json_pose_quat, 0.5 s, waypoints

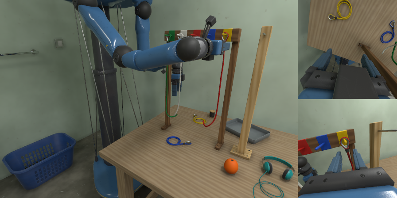R 698 -20 505, 14 99 0, 99 -14 0, 36. L 394 172 203, 4 0 -100, 24 -97 1, 94. Base. Camera 928 -754 547, -60 72 -35, 77 64 -1
{"right": {"position": [0.698, -0.020, 0.505], "rotation": [0.464, -0.536, -0.463, -0.533], "gripper": 0.036}, "left": {"position": [0.394, 0.172, 0.203], "rotation": [0.003, 0.992, 0.123, 0.018], "gripper": 0.094}, "base": [0.000, 0.000, 0.000]}

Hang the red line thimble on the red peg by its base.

{"right": {"position": [0.702, 0.001, 0.506], "rotation": [0.464, -0.535, -0.461, -0.534], "gripper": 0.000}}
